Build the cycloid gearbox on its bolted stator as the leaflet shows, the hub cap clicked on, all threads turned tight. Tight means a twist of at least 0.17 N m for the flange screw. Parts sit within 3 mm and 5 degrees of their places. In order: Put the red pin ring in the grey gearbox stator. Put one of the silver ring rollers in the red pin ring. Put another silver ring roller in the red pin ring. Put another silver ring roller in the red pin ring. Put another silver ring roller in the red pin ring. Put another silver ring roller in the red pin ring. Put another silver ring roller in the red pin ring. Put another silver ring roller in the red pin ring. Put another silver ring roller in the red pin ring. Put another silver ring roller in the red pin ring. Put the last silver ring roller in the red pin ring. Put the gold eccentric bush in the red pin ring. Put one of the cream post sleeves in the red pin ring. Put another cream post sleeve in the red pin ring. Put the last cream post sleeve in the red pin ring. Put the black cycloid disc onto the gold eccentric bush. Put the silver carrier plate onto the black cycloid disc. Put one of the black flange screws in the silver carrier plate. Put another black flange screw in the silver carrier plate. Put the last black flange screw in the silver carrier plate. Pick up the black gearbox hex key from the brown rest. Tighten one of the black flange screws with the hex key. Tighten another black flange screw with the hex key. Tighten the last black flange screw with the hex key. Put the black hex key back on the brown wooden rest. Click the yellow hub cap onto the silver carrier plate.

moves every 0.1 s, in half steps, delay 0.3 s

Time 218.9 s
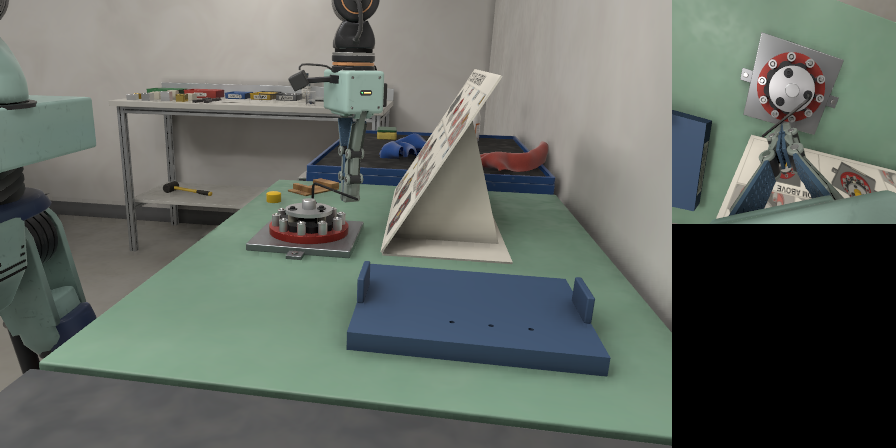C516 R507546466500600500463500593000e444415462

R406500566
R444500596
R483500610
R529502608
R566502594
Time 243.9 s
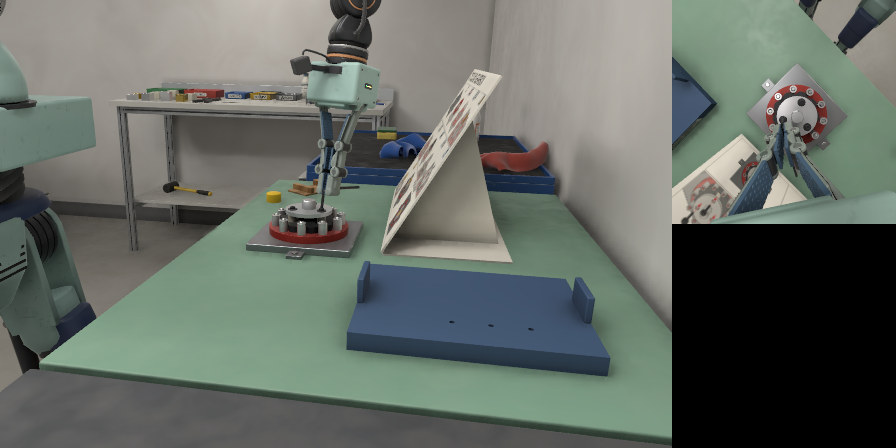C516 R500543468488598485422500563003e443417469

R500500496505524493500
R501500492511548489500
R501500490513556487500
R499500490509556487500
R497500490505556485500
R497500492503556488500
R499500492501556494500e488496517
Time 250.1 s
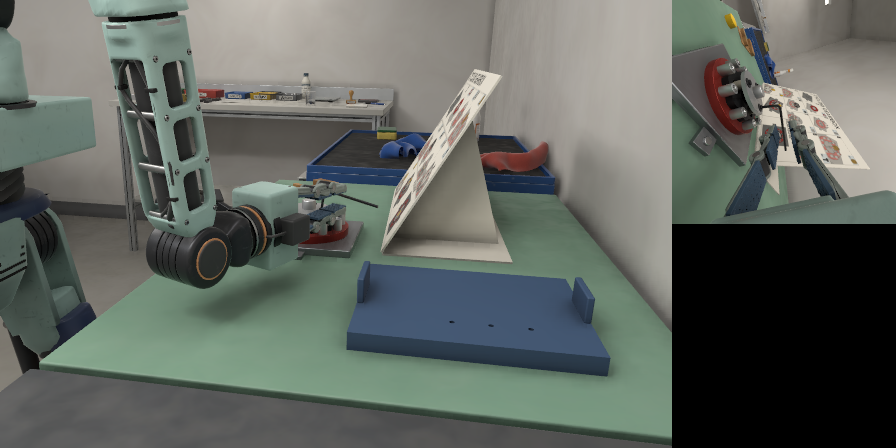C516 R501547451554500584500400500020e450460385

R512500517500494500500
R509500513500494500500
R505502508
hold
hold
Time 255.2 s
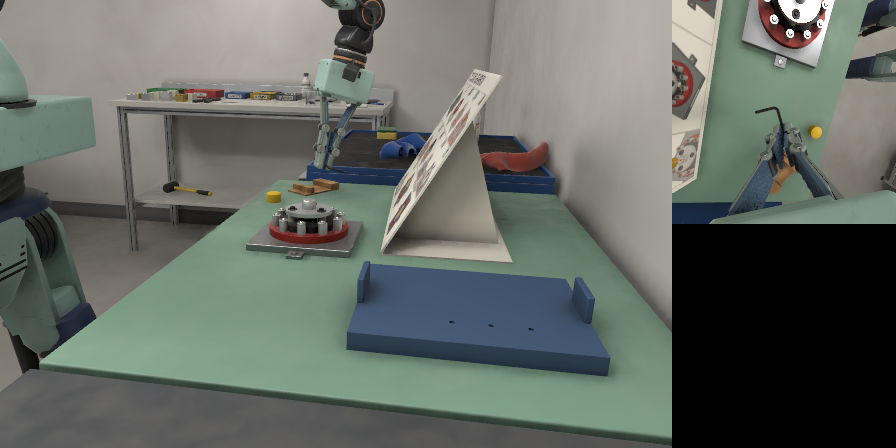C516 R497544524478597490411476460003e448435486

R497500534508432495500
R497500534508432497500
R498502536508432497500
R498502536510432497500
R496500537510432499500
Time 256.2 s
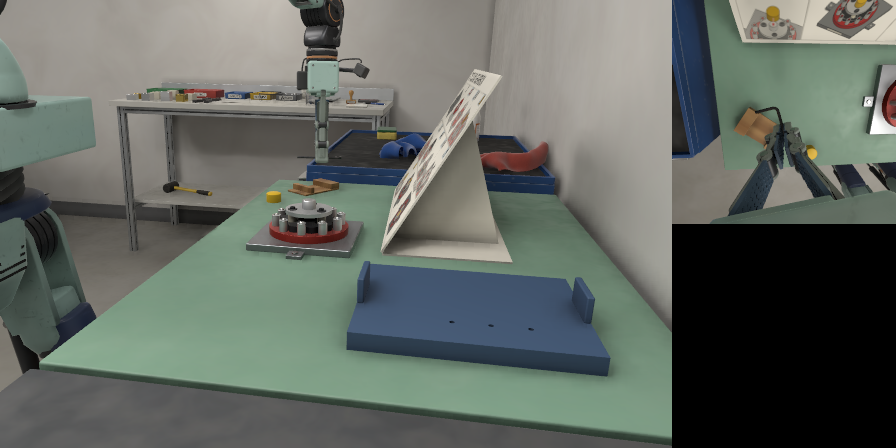C516 R495544544501600492516492402003e444433490

R498552522506458503500
R499550512502474502500
R499536506502490500500
R498518502
R500508498
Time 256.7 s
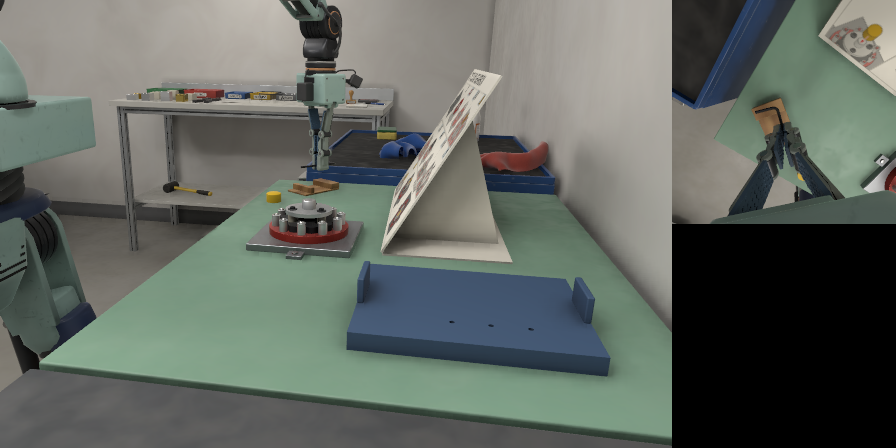C516 R494552552500600500566500425003e449441489

hold
R500500500
hold
hold
R500506498498498500500
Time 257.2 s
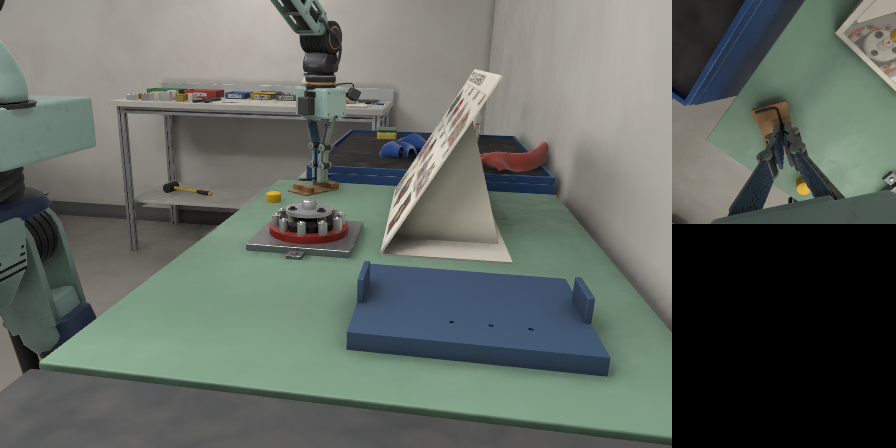C516 R494557553500600500570500428003e450444490

R502514496498496500500
R502514498
R500510500
R500504500
R500502500
hold
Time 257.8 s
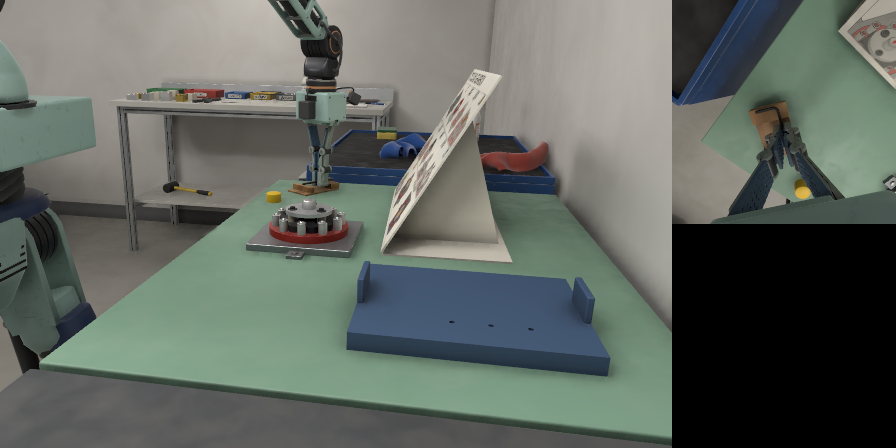C516 R494559553500600500571500429003e451445490

hold
R500500500500500500510
hold
hold
hold
hold
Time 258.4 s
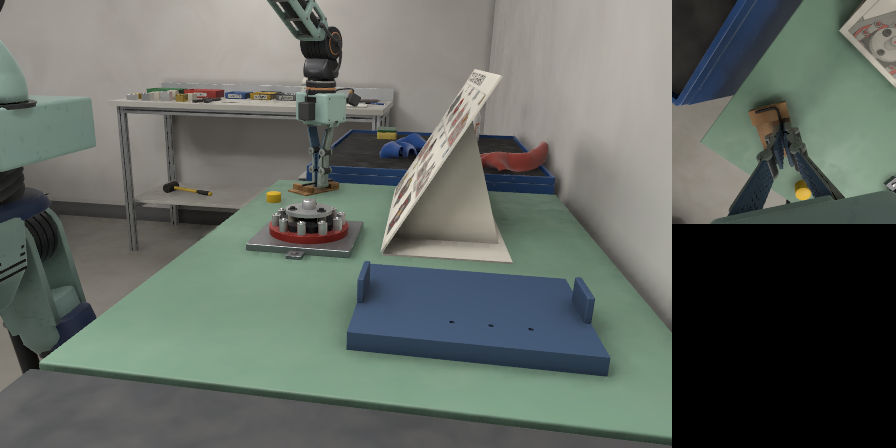C516 R494560553500600500571500430006e451446490

hold
R500486500
R500462500e490474497
R500440500e487464491
R498430498e487462489
R495438492500514500526
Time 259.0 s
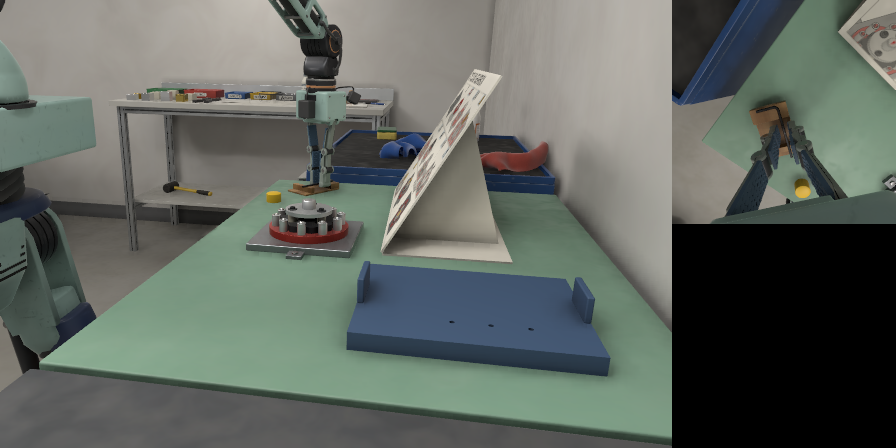C516 R494557553500600500571500430016e451445490

R486456485500540502500
R480476480500558502500
R475492476500564500500
R473498473498568500500
R473500473498568500500
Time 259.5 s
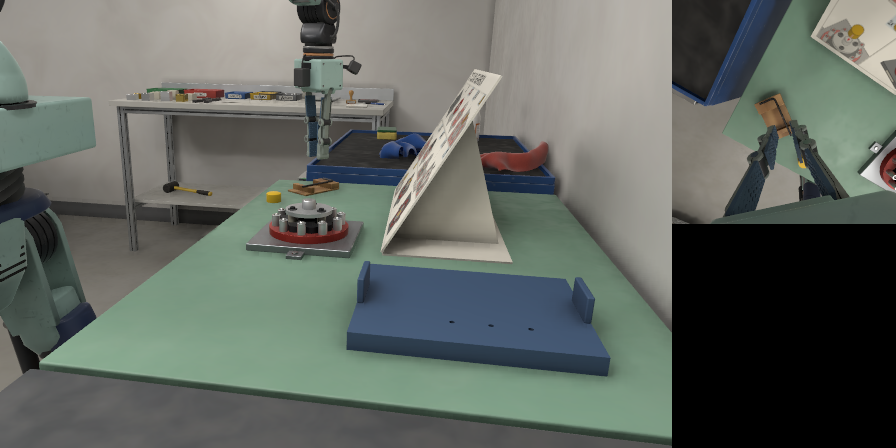C516 R493543551500600500560500420024e446434487

R473500475500570500500
R473500475500570502500
R475500472500568502500e470472505
R475500472498568500500e469474507
R473500475498570500500e470476503
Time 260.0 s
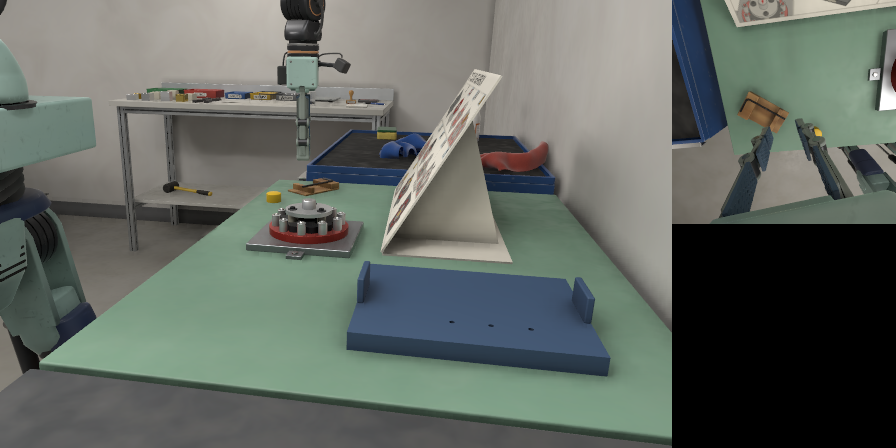C516 R485542543500600500493500400042e440424486

R475500474500568500500e472478503
R475500472500568500500
R475500472498568500500
R473504473498568502500
R473508475500570502500
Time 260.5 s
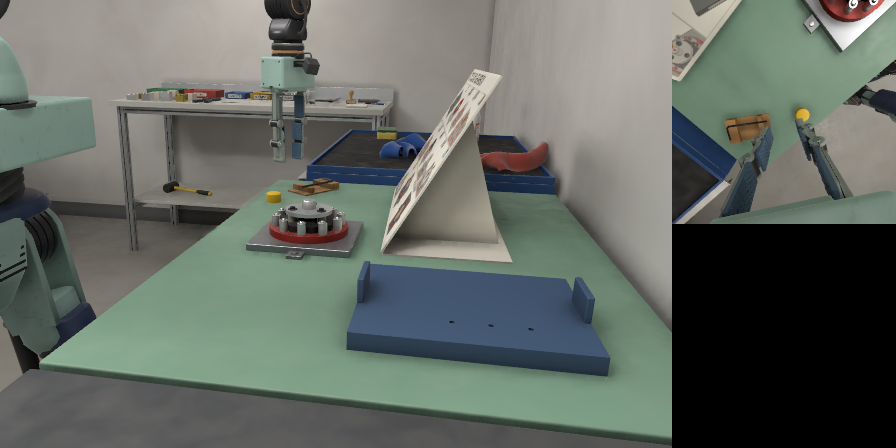C516 R478542536501600501433501426042e432417486

R477526476500560500500
R482552484498542500500
R491562491498526500500
R498546498
R500526498
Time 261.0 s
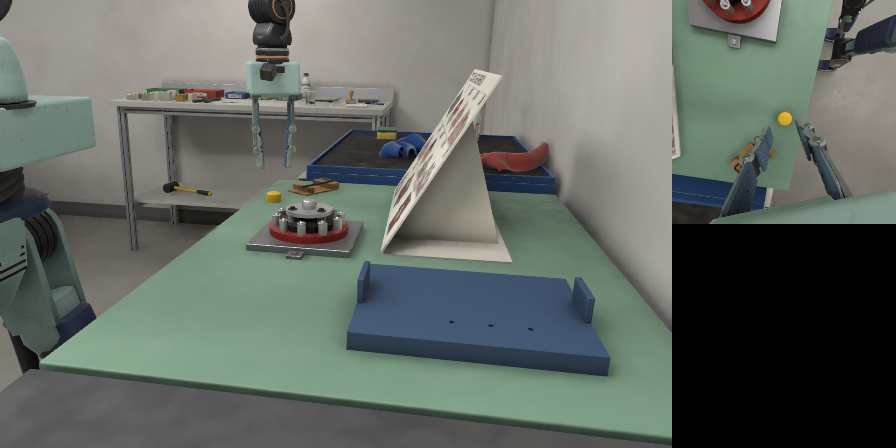C516 R472544529500600501404500473042e425413487

R500512498
R500504500
hold
hold
hold
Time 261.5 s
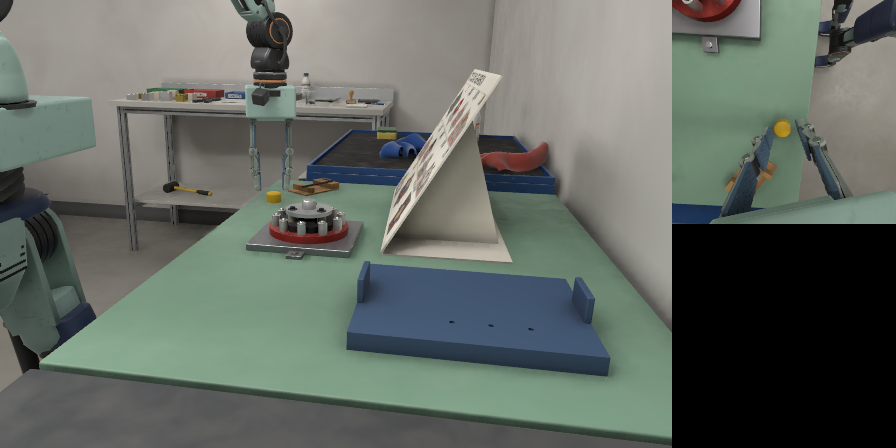C516 R470555528500600500401500485042e428418492

R504512502500504500500
R507522505500508500500
R504524504
R502516502
R500508500
hold
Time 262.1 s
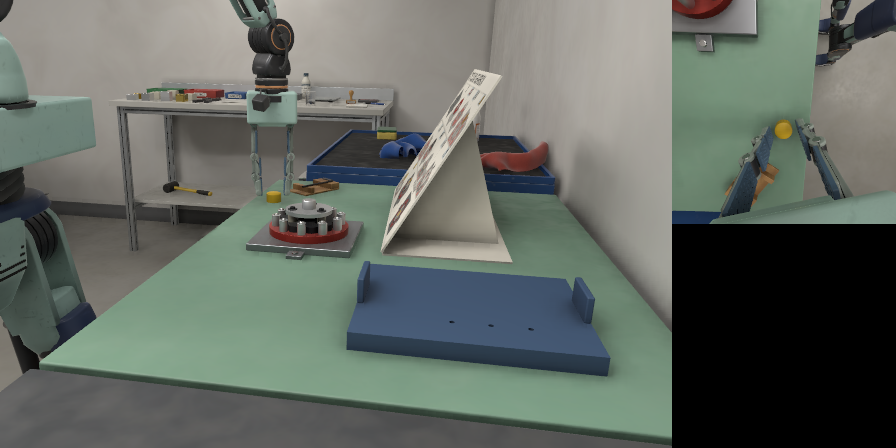C516 R471558529500600500401500488042e429420493

R500500500
R500500500500500500460
R500500500500500500460
R500500500500500500460
R500500500500500500465
hold
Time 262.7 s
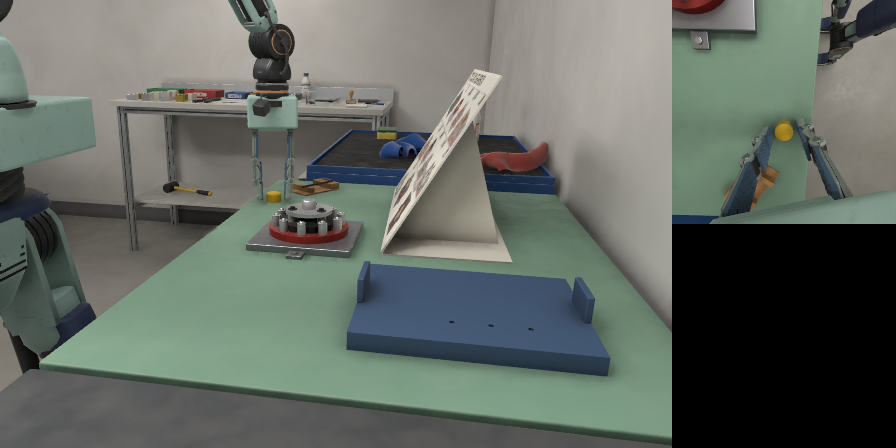C516 R471560529500600500401500488040e430421494

hold
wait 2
R500474500e485484495
R500448500e476470486
R500432500e474462479
R502430496500502500500e475462476
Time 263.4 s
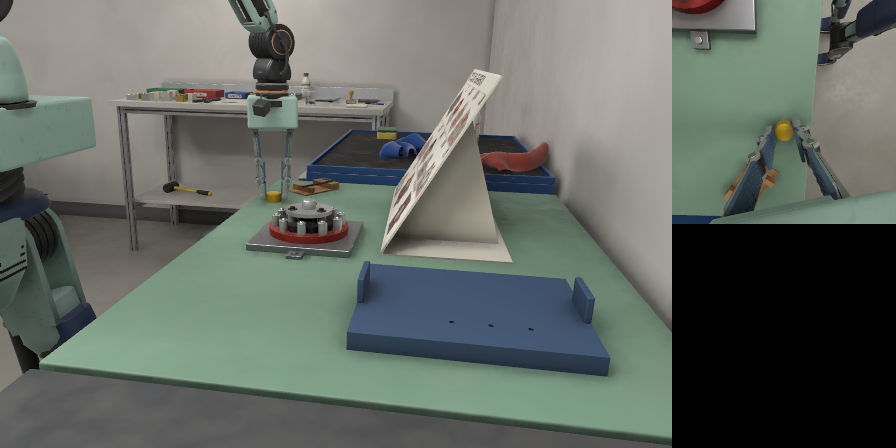C516 R471560529500600500401500488029e430421494

R508440477500512502500
R515454454500526502500
R525472427500540500500
R531488408498550500500
R532498400498554500500
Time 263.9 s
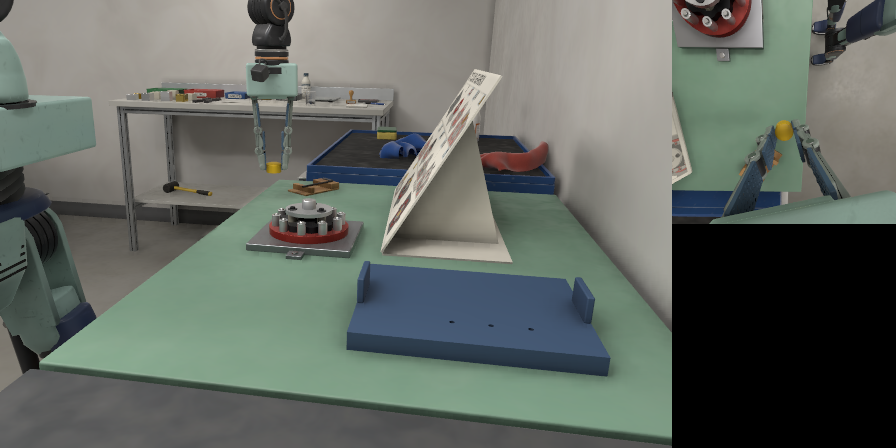C516 R472543527500600500400500492029e423412488

R534500400498556500500
R534500400500554500500
R534500400500554500500e514496476
R534500400498554500500e514500480
R532500404498554500500e516502478
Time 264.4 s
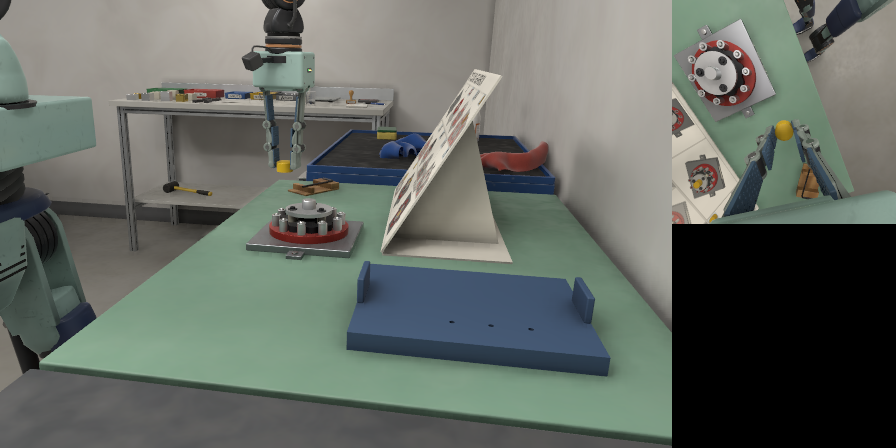C516 R479540505500600500405500533029e424406478

R529502411500550500500e518504478
R524504423500540500500
R517510450498526500500
R510516477498514500500
R503512492
